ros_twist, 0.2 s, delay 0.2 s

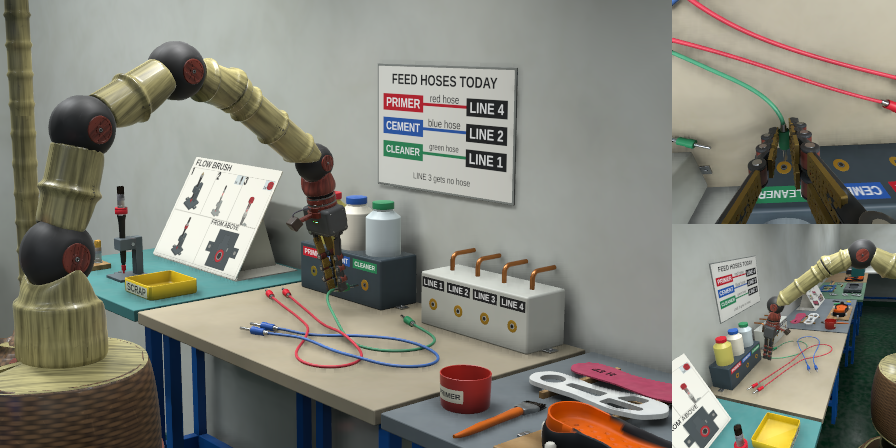R 613 386 69, 20 10 -97, -44 90 0, 14. Base. Camera 127 -1887 617, 20 96 -18, 98 -21 -1

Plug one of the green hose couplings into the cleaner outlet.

twist: {linear: {x: 0.046, y: 0.012, z: -0.001}, angular: {x: 0.00, y: 0.00, z: 0.00}}
gripper: {position: 0.000}
cmd_vel: {linear: {x: 0.000, y: 0.000}, angular: {z: 0.00}}
